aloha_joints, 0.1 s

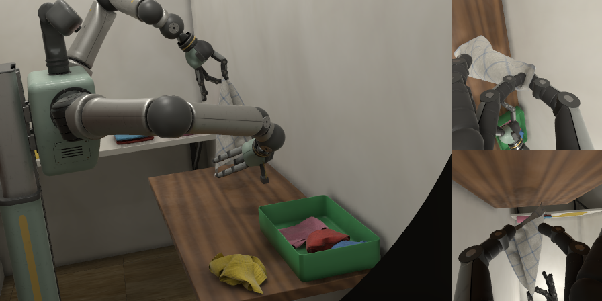R joints 103 62 -117 98 -29 47 -34, 549 -184 136, 0 85 -53, -100 1 0, 30, tips 0 -25 145, 23 103 129, 0 23 147, -23 102 129. L joints 147 14 -110 110 -72 11 -8, 556 35 365, 64 4 -77, 76 -21 62, 0, tips 0 7 145, 23 -78 145, 0 -7 149, -23 -88 141. Torso joints 648. Base. Camera -3 -1859 686, 27 92 -27, 95 -30 -9
[2.567, 0.249, -1.912, 1.921, -1.260, 0.188, -0.138, 0.00, 0.000, 0.007, 0.145, 0.023, -0.078, 0.145, 0.000, -0.007, 0.149, -0.023, -0.088, 0.141, 1.798, 1.091, -2.037, 1.705, -0.512, 0.821, -0.589, 0.24, 0.000, -0.025, 0.145, 0.023, 0.103, 0.129, 0.000, 0.023, 0.147, -0.023, 0.102, 0.129, 0.648, 0.000, 0.000, 0.000]

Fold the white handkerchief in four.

[2.587, 0.200, -1.939, 1.912, -1.272, 0.179, -0.231, 0.00, 0.000, -0.002, 0.141, 0.023, -0.078, 0.145, 0.000, 0.011, 0.140, -0.023, -0.089, 0.140, 1.798, 1.091, -2.037, 1.705, -0.512, 0.820, -0.589, 0.24, 0.000, -0.025, 0.145, 0.023, 0.102, 0.130, 0.000, 0.024, 0.147, -0.023, 0.103, 0.129, 0.648, 0.000, 0.000, 0.000]
